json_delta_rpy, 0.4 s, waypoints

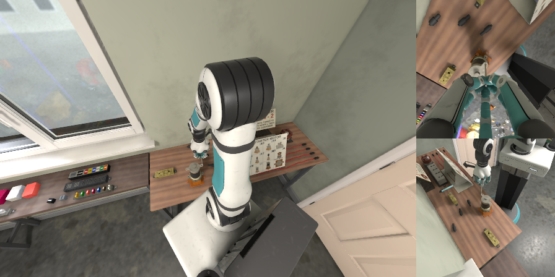R 374 -128 322, 0 -4 -100, -77 64 -3, 5, tips 0 -10 146, 10 -3 147, 6 9 146, -7 9 146, -10 -3 146. Base. Camera 0 136 1008, 49 -42 -76, -65 -76 0

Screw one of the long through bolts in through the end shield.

{"arm": {"position": {"x": -0.4, "y": -0.1, "z": 6.9}, "grip": 0.00, "thumb": {"thumb_x": 0.0, "thumb_y": 11.5, "thumb_z": -7.1}, "index": {"index_x": -19.0, "index_y": 7.8, "index_z": -13.9}, "middle": {"middle_x": -9.0, "middle_y": -13.1, "middle_z": -9.8}, "ring": {"ring_x": 10.7, "ring_y": -14.1, "ring_z": -11.2}, "little": {"little_x": 17.7, "little_y": 5.3, "little_z": -11.8}}, "base": {"forward": 0.1, "left": -0.1, "turn_left": 0.0}}
